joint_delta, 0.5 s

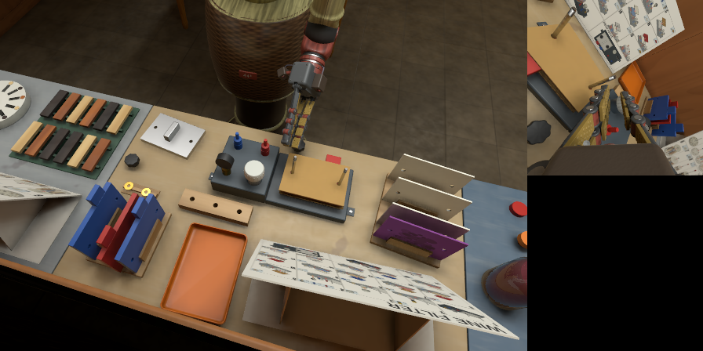R joints -43 21 39 124 46 -63 -60, 500 191 144, 87 -8 -50, 40 -48 78, 19. Torso joints 285. Base. Camera 983 227 785, -49 -10 -87, -23 97 2

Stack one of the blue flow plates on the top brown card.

R803410373466383999575500 B500500500
